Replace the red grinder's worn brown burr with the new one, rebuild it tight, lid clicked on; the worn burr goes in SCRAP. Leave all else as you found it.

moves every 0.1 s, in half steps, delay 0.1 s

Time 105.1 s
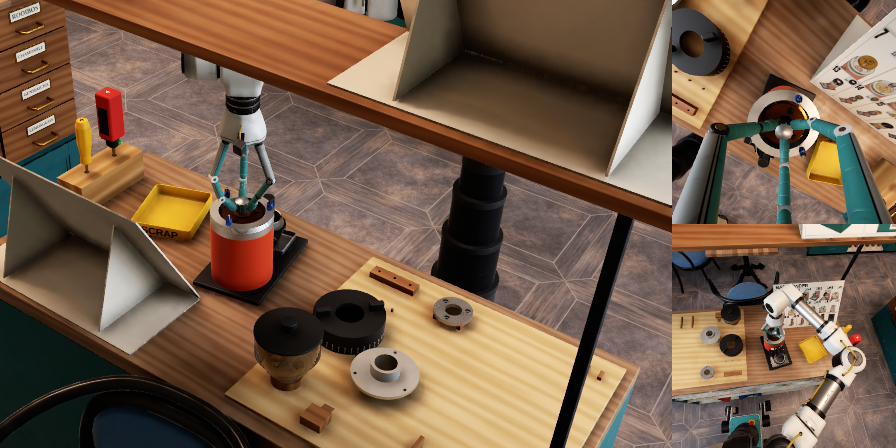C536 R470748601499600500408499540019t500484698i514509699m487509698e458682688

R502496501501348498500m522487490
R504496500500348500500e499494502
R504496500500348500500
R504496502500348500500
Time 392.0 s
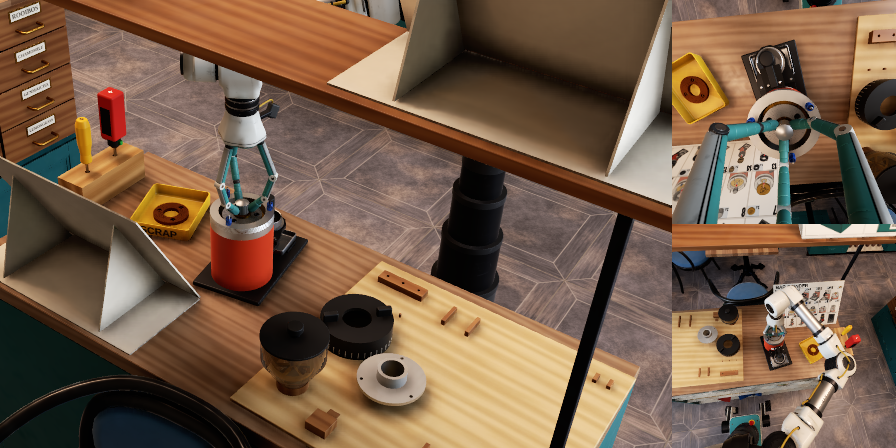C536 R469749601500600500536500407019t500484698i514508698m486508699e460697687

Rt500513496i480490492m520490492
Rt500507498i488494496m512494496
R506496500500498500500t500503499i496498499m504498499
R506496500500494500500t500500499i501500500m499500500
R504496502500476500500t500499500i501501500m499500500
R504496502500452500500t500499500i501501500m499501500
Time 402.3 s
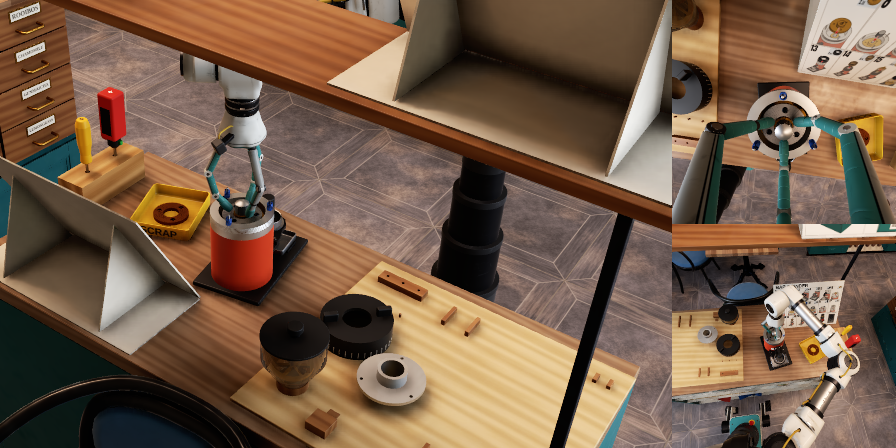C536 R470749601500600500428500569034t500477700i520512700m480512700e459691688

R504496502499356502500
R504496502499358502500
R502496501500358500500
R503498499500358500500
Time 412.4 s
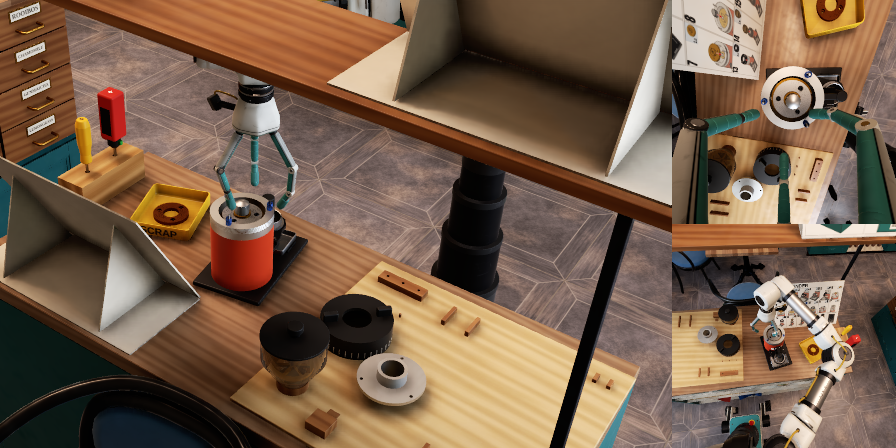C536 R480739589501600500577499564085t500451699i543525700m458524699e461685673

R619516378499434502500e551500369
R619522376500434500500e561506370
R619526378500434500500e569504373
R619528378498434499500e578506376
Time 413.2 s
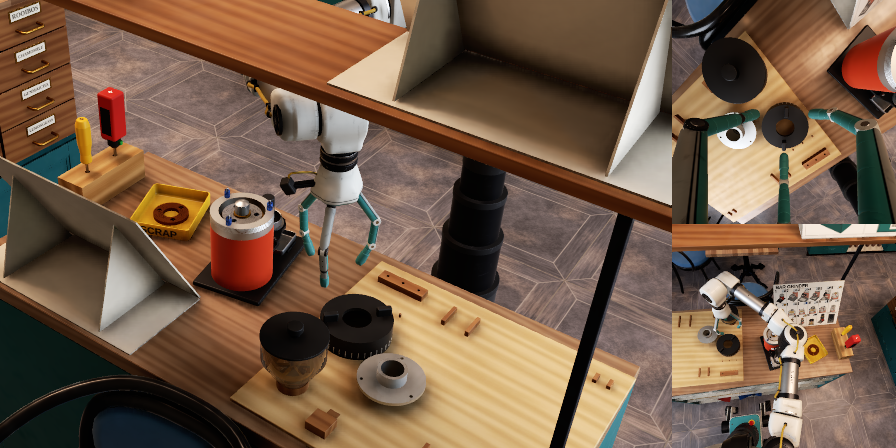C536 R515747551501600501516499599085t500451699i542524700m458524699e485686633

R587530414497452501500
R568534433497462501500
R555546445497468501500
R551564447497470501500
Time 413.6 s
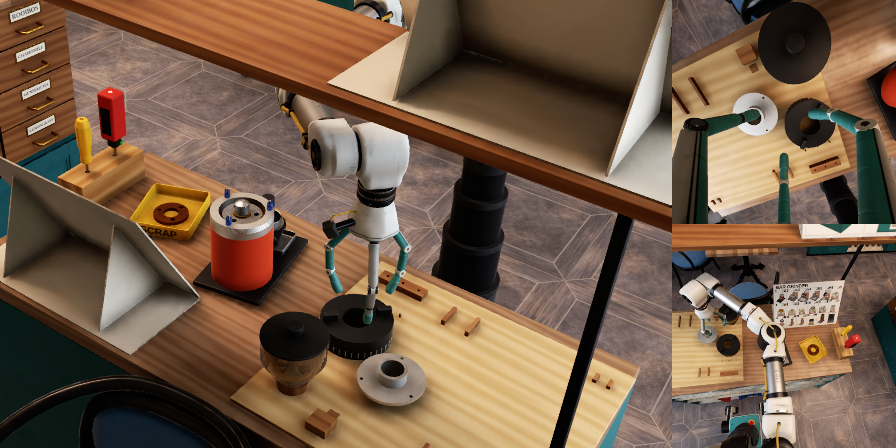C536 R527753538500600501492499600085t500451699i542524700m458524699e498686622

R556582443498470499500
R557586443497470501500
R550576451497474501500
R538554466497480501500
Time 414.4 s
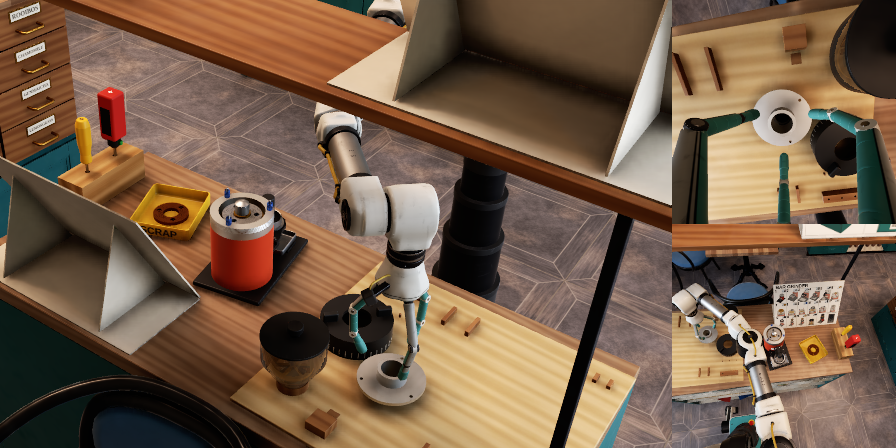C536 R538769527500600500471500596085t500451699i542524700m458524699e514693613

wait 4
R506510500t500505500i496498500m504497500
R509524499
R509538499t500501500i499499500m501499500
R509544499t500508499i489494499m510494499
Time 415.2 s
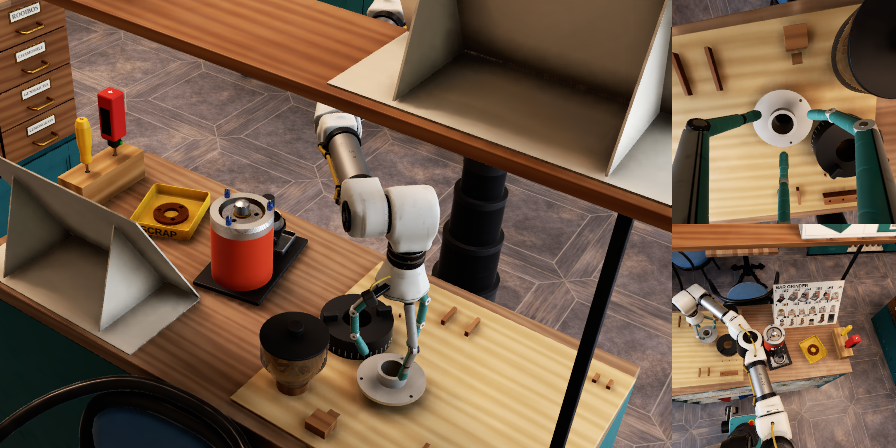C536 R538772526500600500471500596077t500456700i539523700m461522699e515694613

R506542502t500501500i498499500m502500500
R504536502t500507499i492495499m508496499
R502524501t500497500i504502500m496502500
R502514501
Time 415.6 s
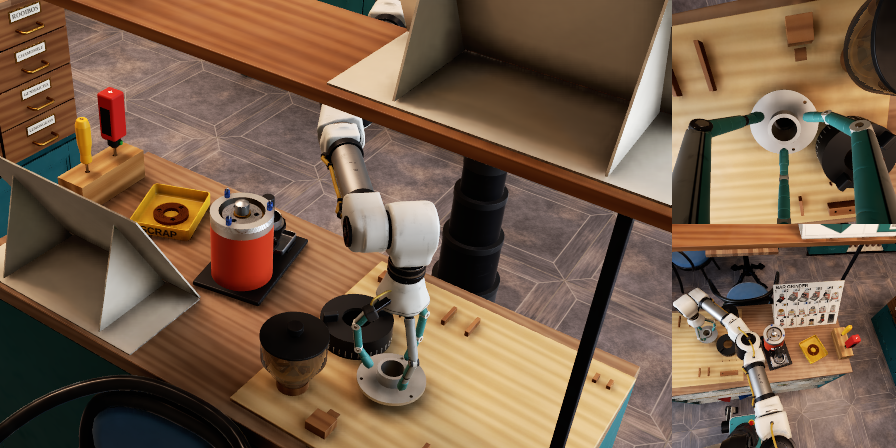C536 R539778526500600500471500596063t500461699i532519699m467519699e517697613

Rt500496501m495503501
hold
hold
Rt500503500i498499500m503499500
Rt500508500i493496500m508496500
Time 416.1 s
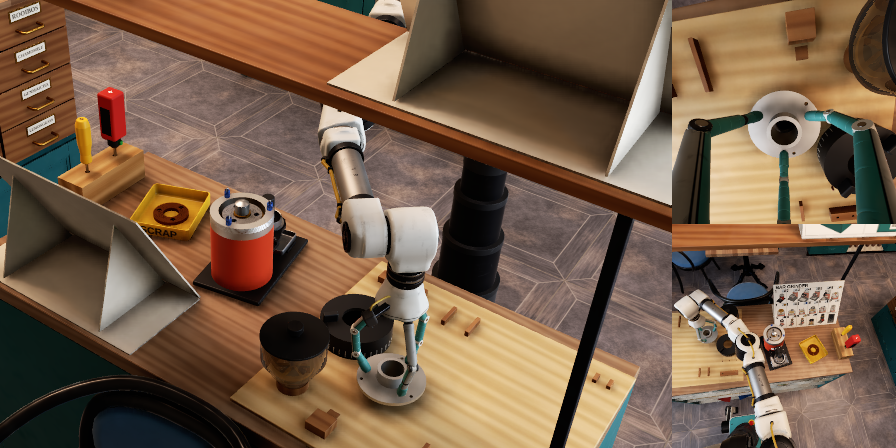C536 R539780526500600500471500596074t500457700i537521699m462522700e517697613

Rt500512500i490494500m510494500
Rt500512500i490494500m510494500
Rt500506499i494496499m507496499
Rt500519495i476486493m524486493
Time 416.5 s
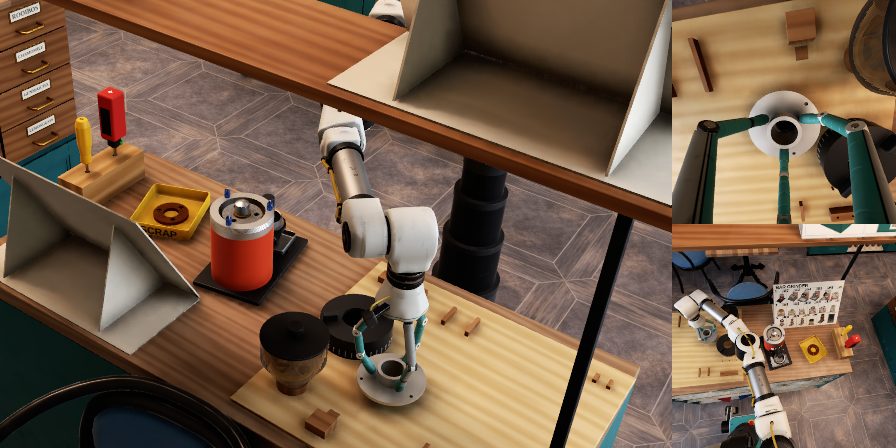C536 R539780526500600500471500596049t500470700i527515699m473516700e517697613

Rt500529490i465480486m536479485
Rm535480486
Rt500525492i468482488m532481487
Rt500524493i469482488m531481488
Rt500523493
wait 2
R499474508500498500500i470483489
R492448514500496500500m530481488
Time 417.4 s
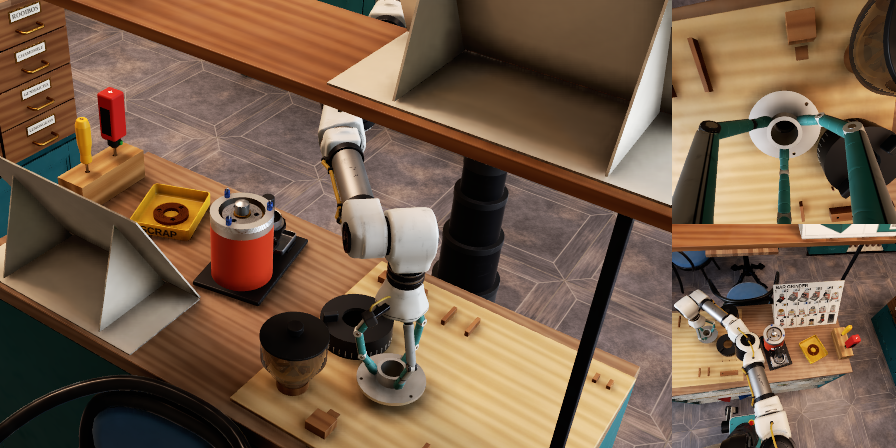C536 R538780526500600500471500596044t500473698i525514699m475515699e517697613

R477414530500490500500
R464390546500482500500
R445382566500474500500
R431388580500468500500
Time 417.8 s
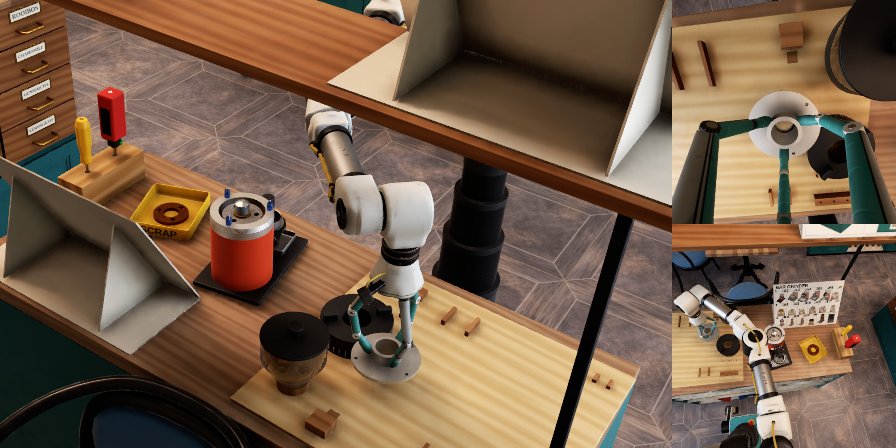C536 R533766532500600500464500593044t500473698i525515699m475515699e505692617

R426406587500466500500
R425424588500466500500
R421432593502464501500
R414434601502460501500
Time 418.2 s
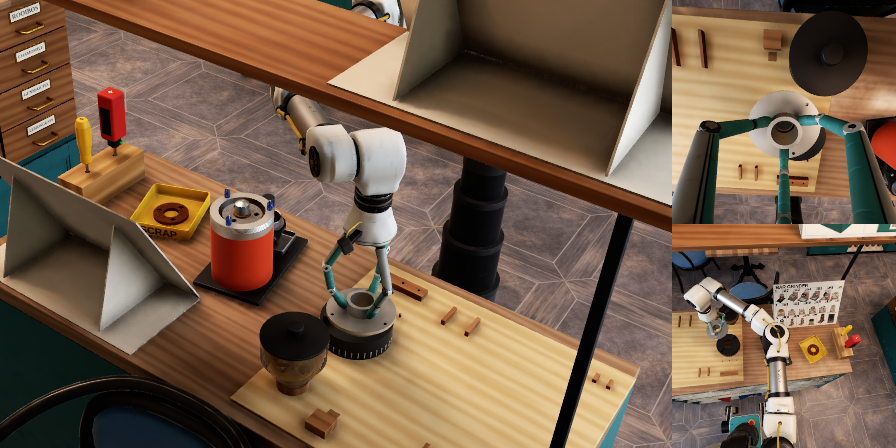C536 R521753545500600499447501585044t500473698i525515699m474515699e489686629

R406432609503456499500t500522494
R400430613503456499500
R400430615503454499500
R400432615502454501500
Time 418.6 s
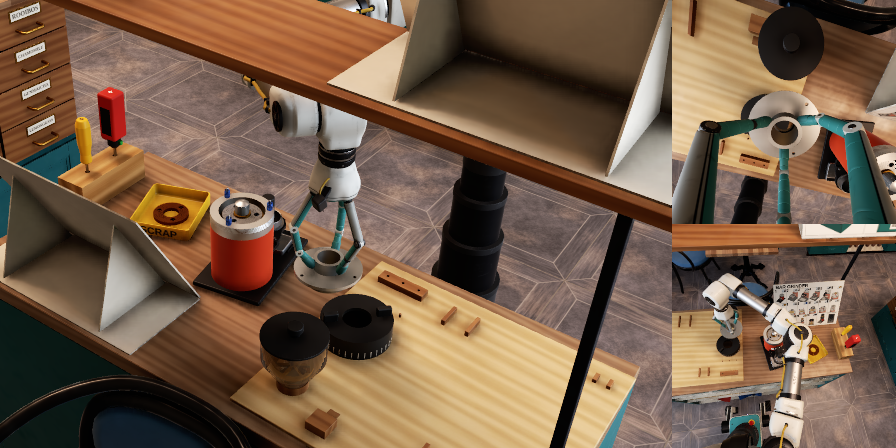C536 R508745560500600499431501573044t500473698i525515699m475515699e477684641

R400436615502454501500m531482489
R399444617502454501500
R397458620502452501500
R395472621502452501500
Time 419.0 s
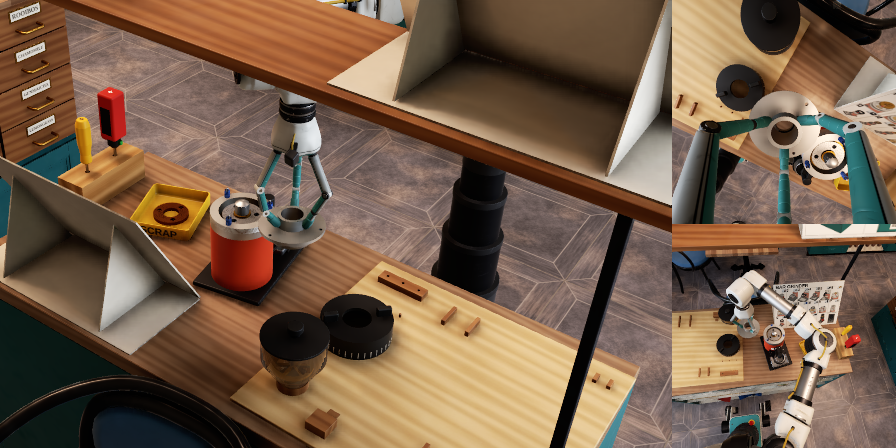C536 R489736580500600499414500550044t500473698i525515699m475515699e464679664

R399482617502454501500t500521494i471483489m530482489
R407490607502458501500
R429504584502466501500
R453518558502476501500
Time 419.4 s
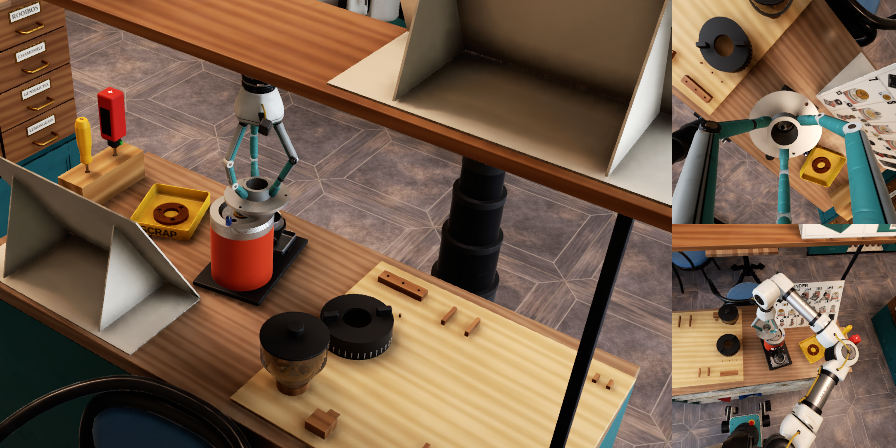C536 R475734596500600499405500531044t500473698i525515699m475515699e459679679

R476526533
R490528515
R500518504
hold
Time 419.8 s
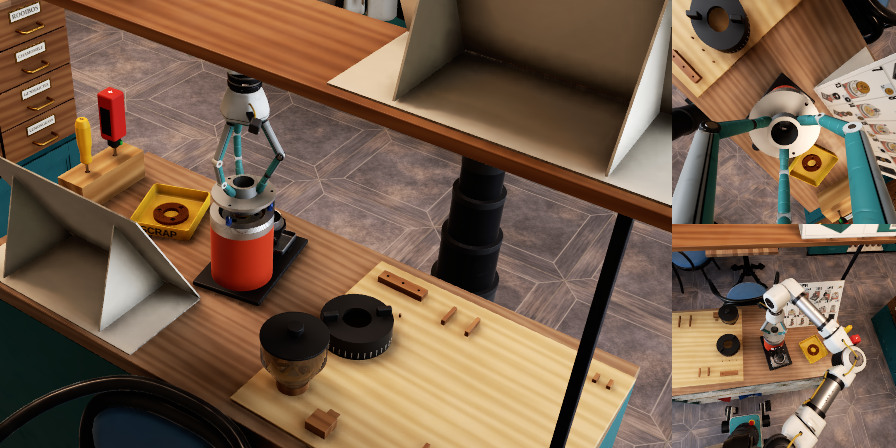C536 R470739601500600500403500523044t500473698i525514699m475515699e458681688

R504500502500500500500
hold
hold
hold
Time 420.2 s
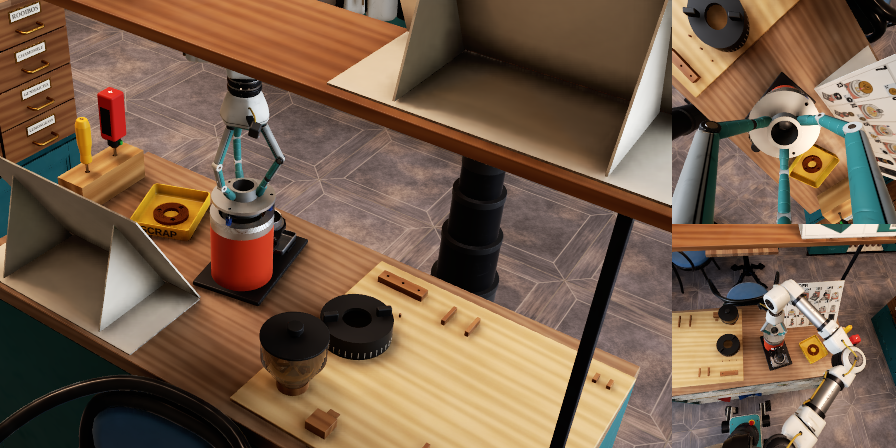C536 R470740601500600500403500523044t500473698i525514699m475515699e458682688

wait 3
R503492499500498500500
R502494496500494500500
R500496496500492500500
R502500496
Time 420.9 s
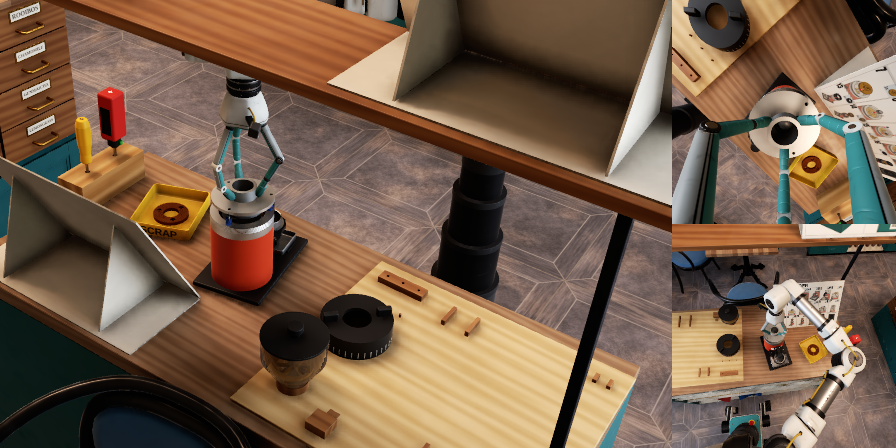C536 R470740601500600500402500521044t500473698i525514699m475515699e458682688

R501504498
R502506501
R502508501
R504508502
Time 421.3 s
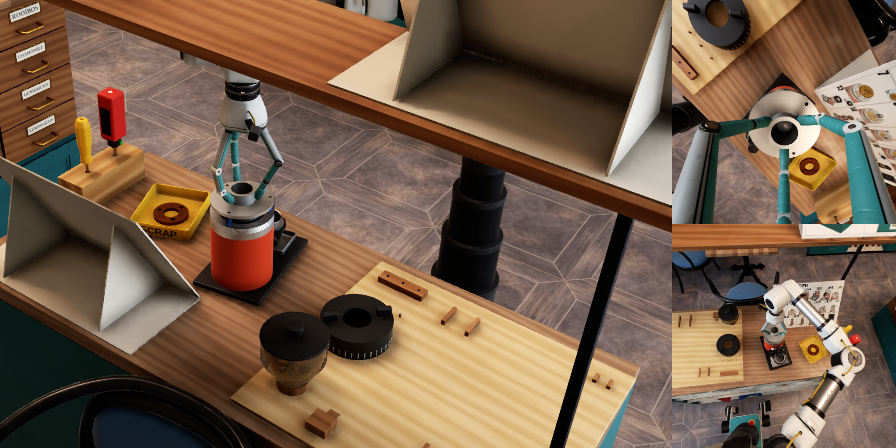C536 R470742601500600500402500520044t500473698i525514699m475515699e458682688

R504506502
hold
R504500502
Ri470483489m531482488
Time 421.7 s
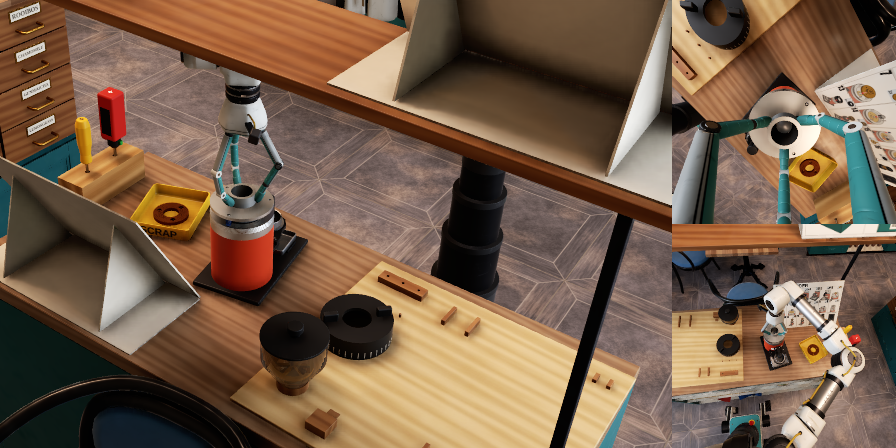C536 R470743601500600500402500520044t500473698i525514699m475515699e458683688

hold
hold
R502494501
hold
hold
hold
R504494502
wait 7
R504498502t500516496i475486491m525486491
R504500502t500506499i490494498m510494498
R504502500t500499500i501500500m499500500
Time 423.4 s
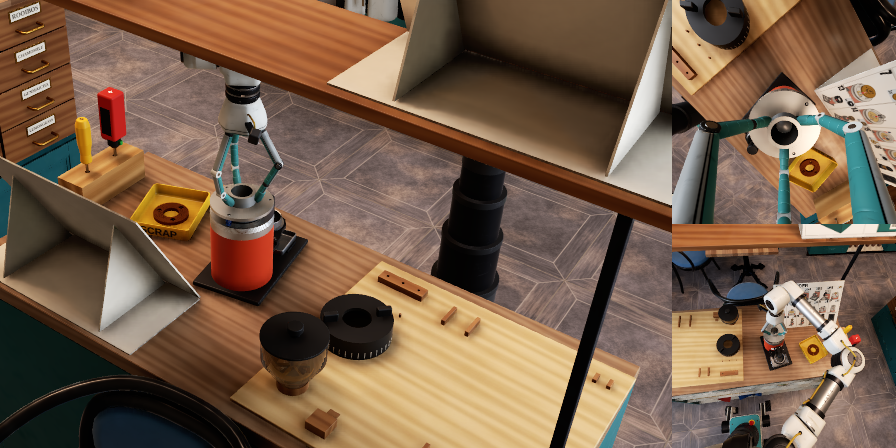C536 R470743601500600500402500520045t500472699i525514699m474515699e458683688

Rt500499500i501501500m499501500
Rt500499500i501501500m499501500
Rt500498500i501501500m499501500
Rt500495500i504502500m496502500
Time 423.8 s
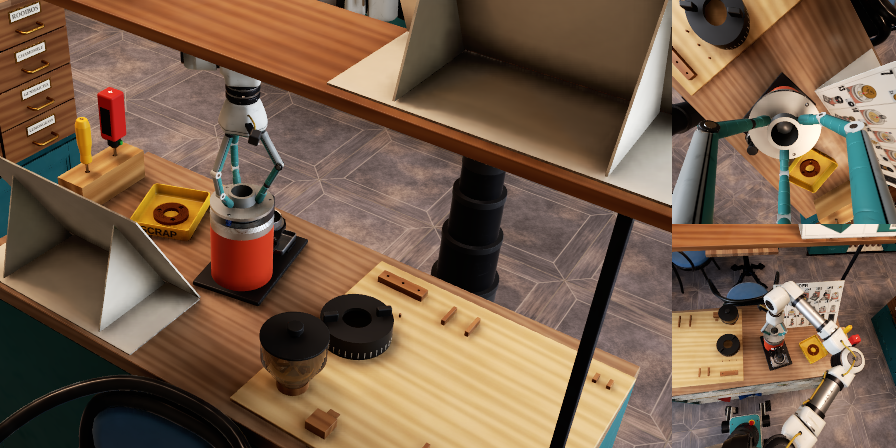C536 R470743601500600500402500520050t500470699i527516699m472517699e458683688

Rt500489500i509505500m490505500
Rt500485500i513507500m487507500
Rt500482501i515509500m486508500
Rt500483501i515509500m486508500
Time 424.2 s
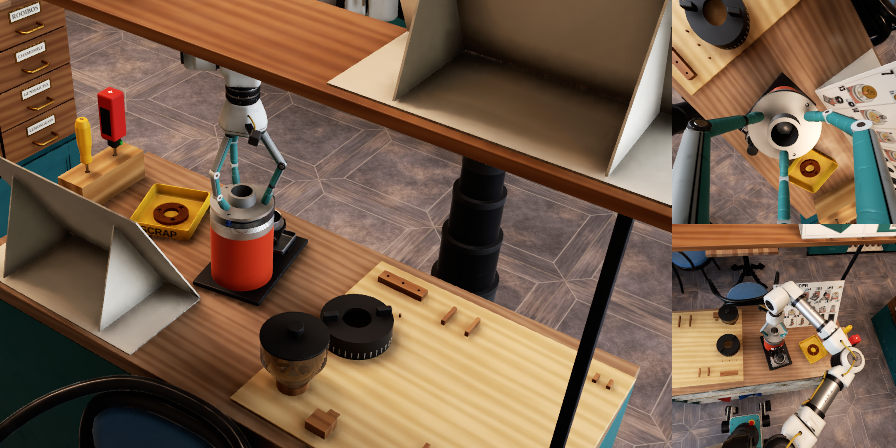C536 R470744601500600500402500520077t500455699i538522699m461523700e458683688

Rt500483500i515509500m486508500
Rt500484500i515508500m485508500
Rt500483500i515508500m485508500
Rt500484500i515508500m485508500
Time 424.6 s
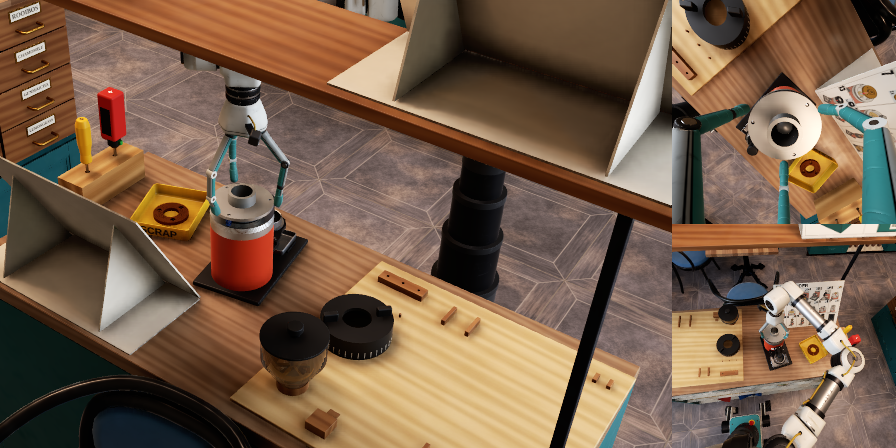C536 R470744601500600500402500520128t500429700i561535700m439535700e458683688

Rt500488500i511507500m489507500
Rt500493500
hold
hold
hold
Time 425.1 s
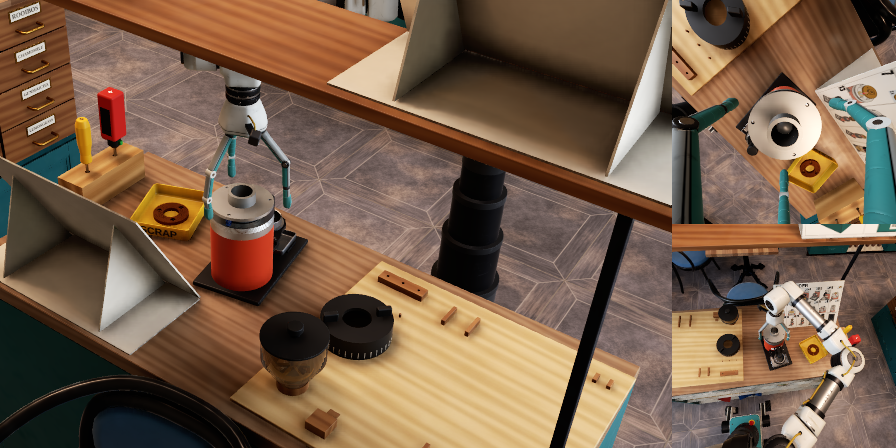C536 R470744601500600500402500520154t500416700i572542700m428542700e458683688

R504496502
R504478502
R504456502500498500500
R510436496500492500500
R520430487499484502500
R544446470499466502500
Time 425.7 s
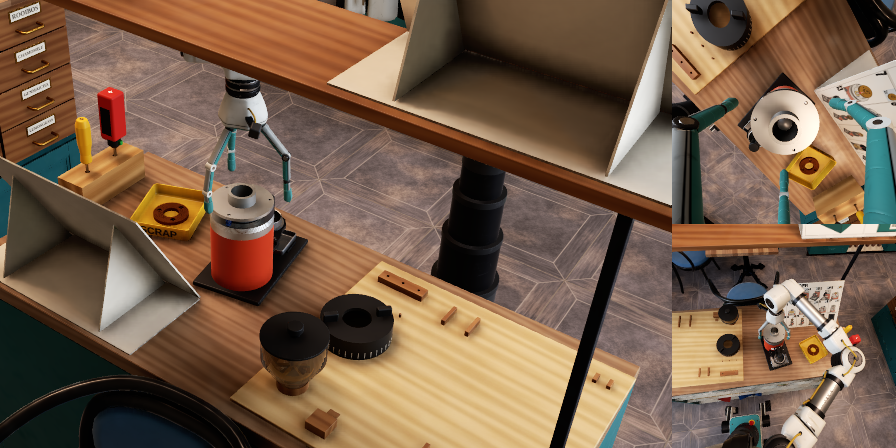C536 R470739601500600500402500519154t500416700i572542700m428542700e458681687

R566468453500446500500
R591488435500424500500
R610502421502408501500
R621508413500398500500
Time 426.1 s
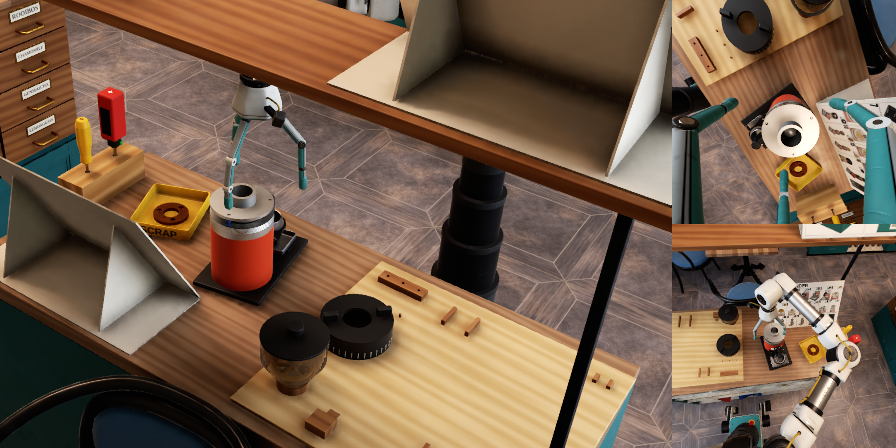C536 R480733593500600500401500489154t500416700i572542700m428542700e460679675

R627512409500394500500
R625528410500394500500
R620548417500400500500
R608578425500410500500
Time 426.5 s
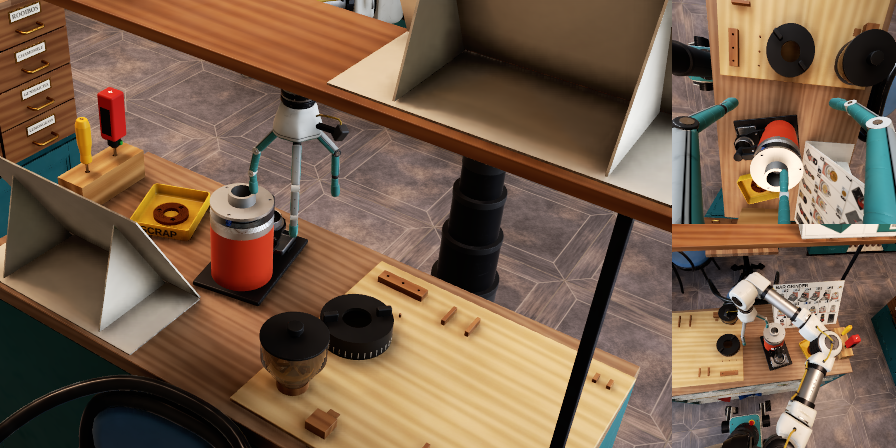C536 R499735579500600500422500437154t500416700i572542700m428542700e467680657

R595600435498420499500
R584614441498428499500
R578620445498432499500
R572612451498440499500
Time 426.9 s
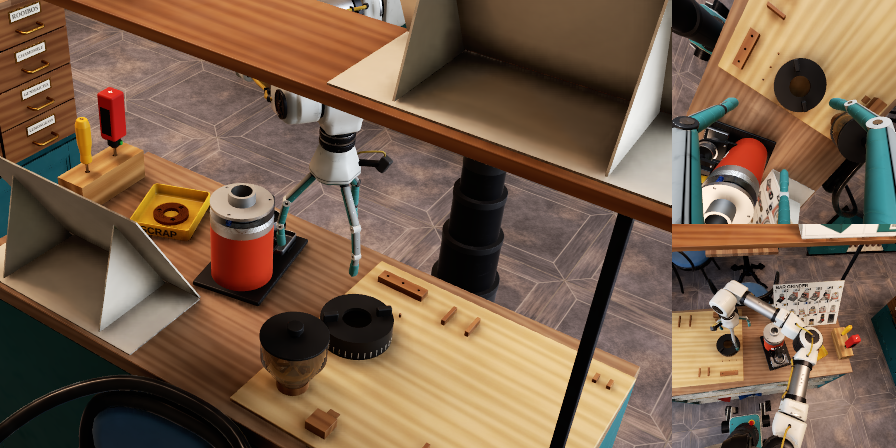C536 R513751568500600501456501410154t500416700i572542700m428542700e474688646

R563600456498448499500
R548578468497460501500
R535556477497472501500
R522534487497484501500
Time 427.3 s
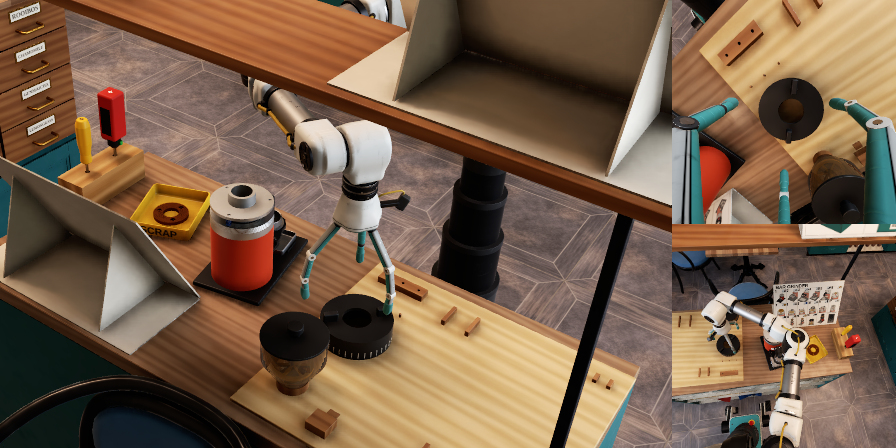C536 R522765562500600501481501402154t500416700i572542700m428542700e479693640

hold
hold
hold
hold
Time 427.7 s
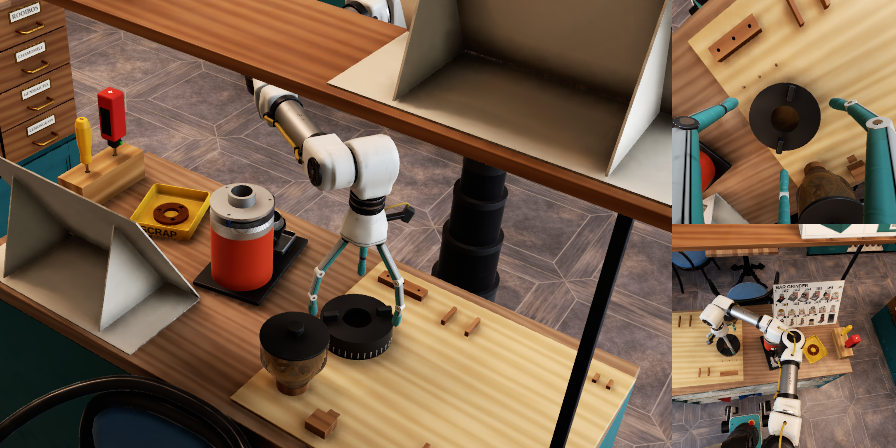C536 R524770560500600499488499401154t500416700i572542700m428542700e481695639

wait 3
R504516500t500502500i497498500m502499500
R504536500t500507501i490494502m509494502
R506556500t500502500i497498500m502498500
R504562500t500498499i504502499m497501499
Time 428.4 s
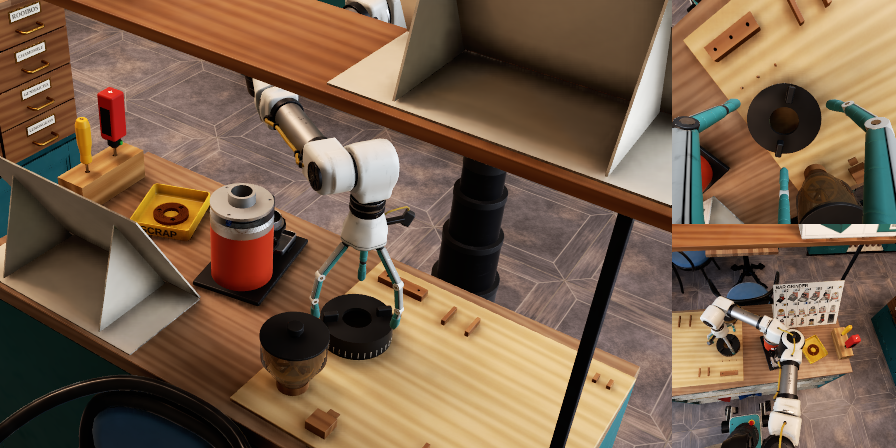C536 R524773560500600500487500401142t500421700i565538701m433538701e481696639

R504562500
R504554500
R504538502
R502520501500500500500
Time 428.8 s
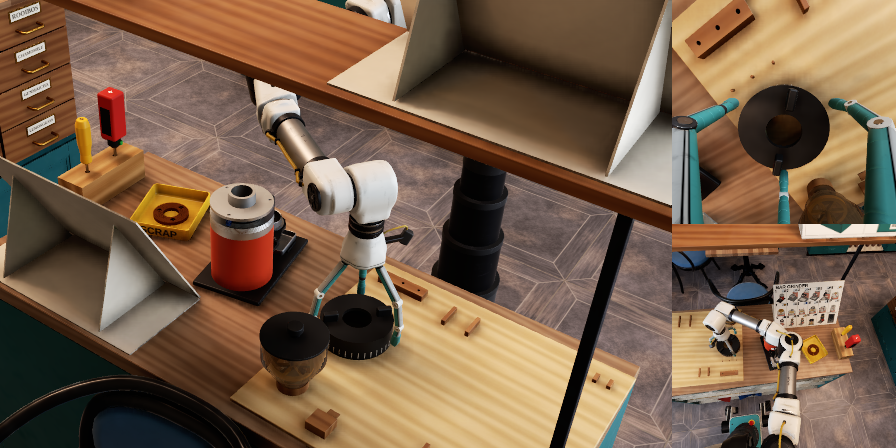C536 R525783560500600500488500401152t500417699i571541699m429541699e483702639

hold
hold
hold
hold
Rt500507500i494497500m505497500
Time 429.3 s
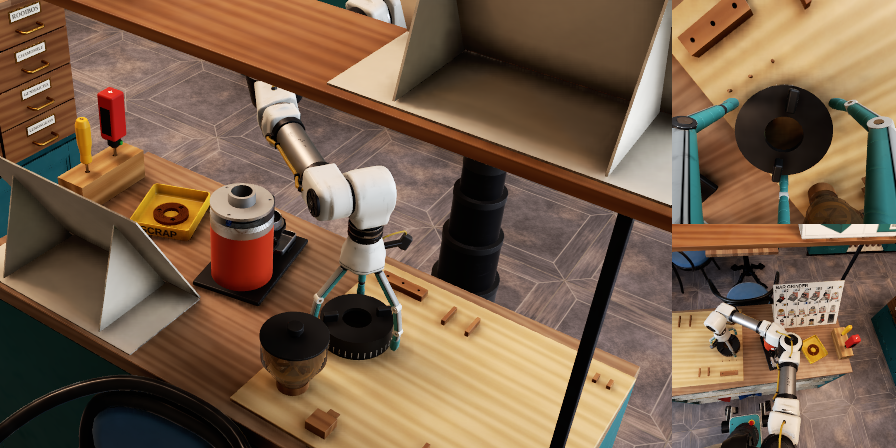C536 R524784560500600500488500401152t500417699i571541699m429541699e483702639

Rt500513500i489494500m510495500
Rt500513500i489493500m511494500
Rt500506500i495497500m510494500
Rm501500500
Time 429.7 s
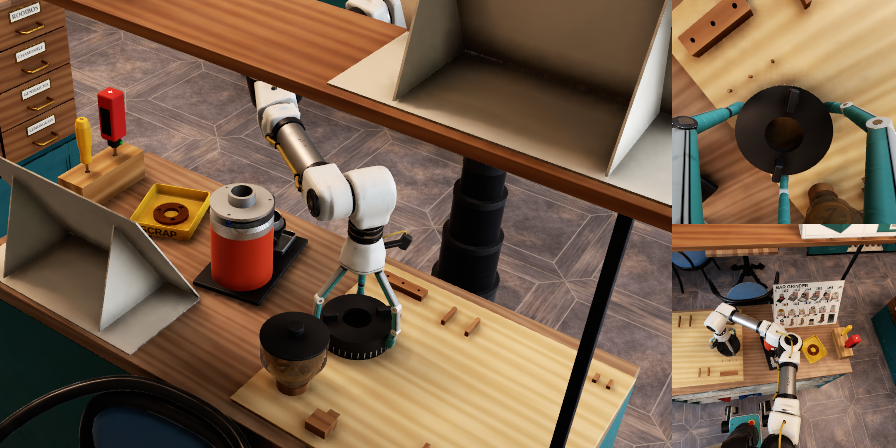C536 R524784560500600500487500401128t500430699i561536699m439535699e483702639

Rt500520501i475485501m522487501
Rt500540498i452472496m546474496
Rt500554494i435462487m564463488
Rt500551495i437462488m562464488
Rt500546496i442464490m557465490
Rt500541498i447467493m552468493
Rt500538498i451469494m548470494
Rt500536498i454470495m546472495
Rt500535499i455471496m544473496
Rt500534499i456472496m543473496
R502486501t500533500i457473497m542474497
R497466503t500533499
R486436514m543474496
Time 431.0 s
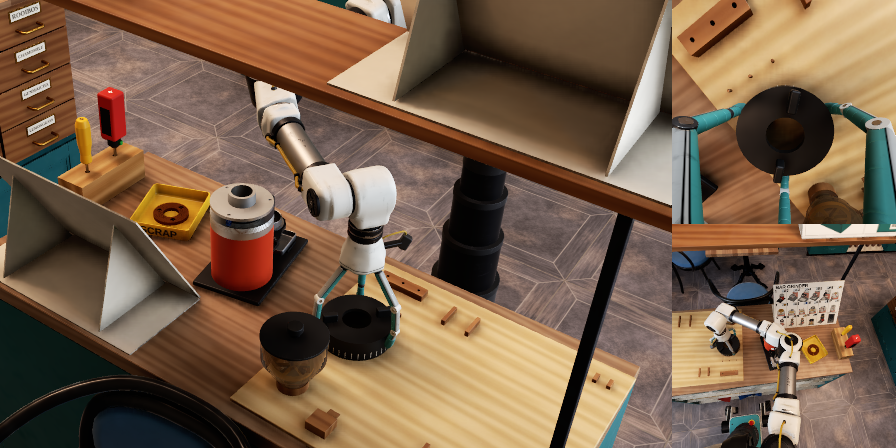C536 R524784560500600500488500401127t500432699i560537699m440536699e483702639

R468406526500504500500t500535499i454471496m545473496
R452384539500506500500
R439372549500508500500i455471496
R433366553502508501500
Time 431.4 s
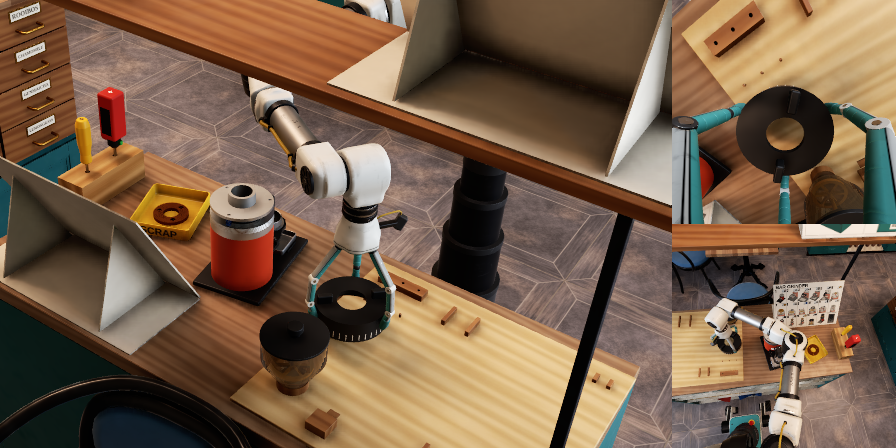C536 R519770564500600499486499401126t500432699i560536699m440536699e476694644

R433364555502508501500
R432366557502508501500
R430366556502508501500
R422378564502508501500
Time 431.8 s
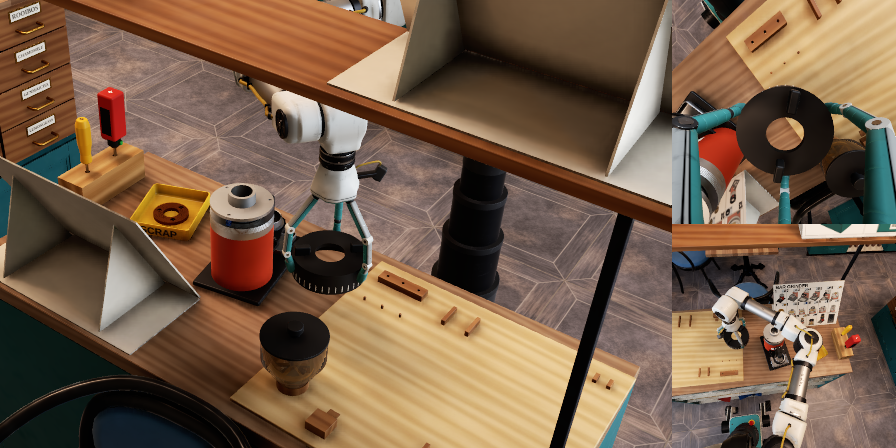C536 R508750572500600499481499402126t500432699i561536699m440536699e469684654

R411394570500510500500
R398424582500510500500
R387452588500512500500
R383474593502514501500
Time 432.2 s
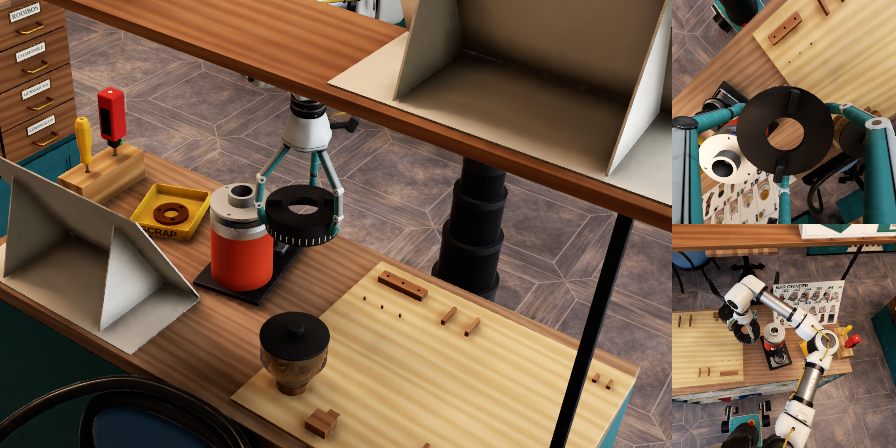C536 R494735583500600499476499403126t500432699i561536699m440536699e462679668

R383488593502514501500
R395498583502512501500
R415510567502510501500
R443522544
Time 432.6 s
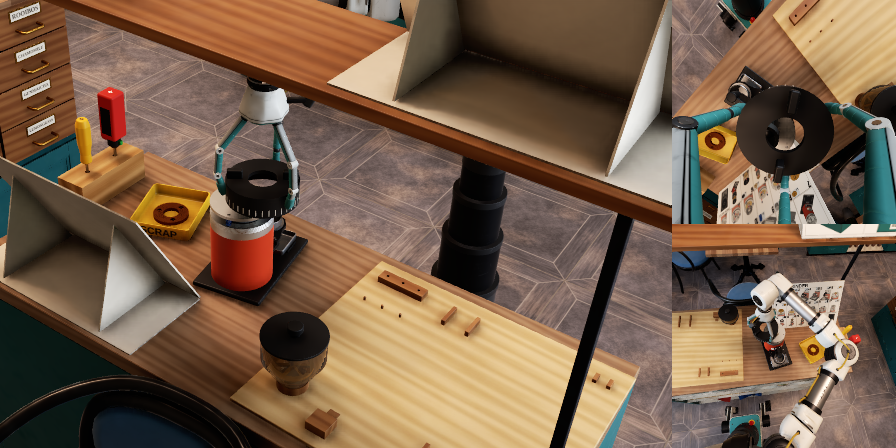C536 R477733596500600500470500405126t500432699i561536699m440536699e459679681

R471532525
R489530511
hold
hold
